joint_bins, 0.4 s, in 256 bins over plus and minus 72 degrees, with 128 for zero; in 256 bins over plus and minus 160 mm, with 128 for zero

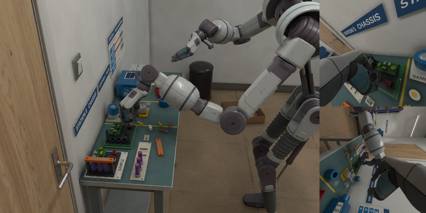R joints 43 50 -36 136 38 -47 -42, 610 -82 1073, 85 6 -53, 0 100 10, 12, tips 21 35 153, 23 81 154, 9 54 92. L joints 48 12 -16 90 -14 -98 56, 803 269 887, 1 2 -100, -66 -75 -2, 19, tips 21 -31 153, 22 -86 154, 9 -55 79. Torso joints 518. Base. Camera 504 1614 1807, 10 -85 -52, -99 -11 -1

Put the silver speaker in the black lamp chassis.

128 128 128 128 128 128 128 25 128 128 128 128 128 128 128 128 128 129 127 129 122 126 130 132 8 128 128 128 128 128 128 128 128 128 128 128 128 128
